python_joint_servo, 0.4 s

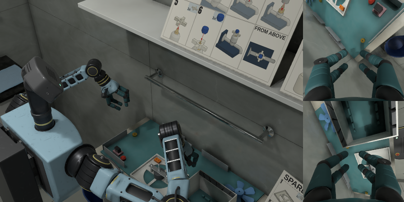R joints 49 73 -44 129 -112 91 67, 443 -288 171, 33 -4 -94, -89 30 -33, 23, tips 19 -19 131, 19 20 131, -19 19 131, -19 -19 131. L joints 42 49 -31 111 75 -85 -10, 512 175 184, 30 -44 -85, -53 66 -53, 27, tips 19 22 130, 19 -22 130, -19 -22 130, -19 22 130. Torso joints 684. Camera -334 -983 1264, 53 60 -60, 72 -69 -5
right.servo_j([0.850, 1.277, -0.774, 2.258, -1.952, 1.584, 1.178])
right.gripper.move(0.023)
right.move_thumb(0.019, -0.019, 0.131)
right.move_index(0.019, 0.020, 0.131)
right.move_middle(-0.019, 0.019, 0.131)
right.move_ring(-0.019, -0.019, 0.131)
left.servo_j([0.736, 0.859, -0.545, 1.935, 1.311, -1.476, -0.174])
left.gripper.move(0.027)
left.move_thumb(0.019, 0.022, 0.130)
left.move_index(0.019, -0.022, 0.130)
left.move_middle(-0.019, -0.022, 0.130)
left.move_ring(-0.019, 0.022, 0.130)
torso.move(0.684)

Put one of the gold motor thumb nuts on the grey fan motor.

right.servo_j([0.862, 1.308, -0.762, 2.225, -1.928, 1.580, 1.045])
right.move_thumb(0.019, -0.020, 0.132)
right.move_index(0.019, 0.021, 0.132)
left.servo_j([0.835, 0.762, -0.836, 1.985, 0.959, -1.510, -0.440])
left.gripper.move(0.034)
left.move_thumb(0.019, 0.025, 0.131)
left.move_index(0.019, -0.025, 0.131)
left.move_middle(-0.019, -0.025, 0.131)
left.move_ring(-0.019, 0.025, 0.131)
